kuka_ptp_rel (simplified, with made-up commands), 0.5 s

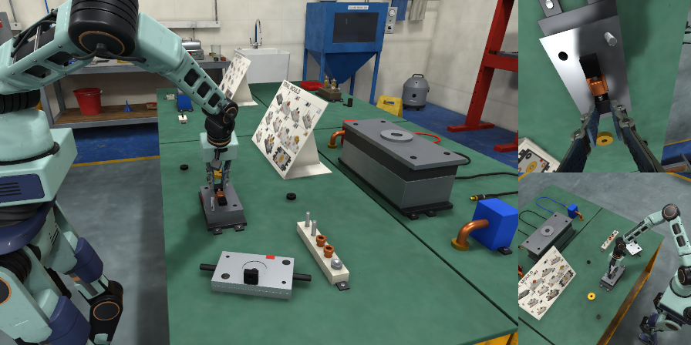R joints 46 66 58 112 -50 36 -56, 478 98 74, 0 41 -91, -100 -2 -1, 22. Torso joints 428. Base. Camera 361 -831 552, 23 87 -43, 97 -25 0

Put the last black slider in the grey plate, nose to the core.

PTP_REL {A1 -0.67, A2 0.75, A3 -1.02, A4 -0.39, A5 -0.59, A6 -0.75, A7 0.07}
GRIP(0.0)
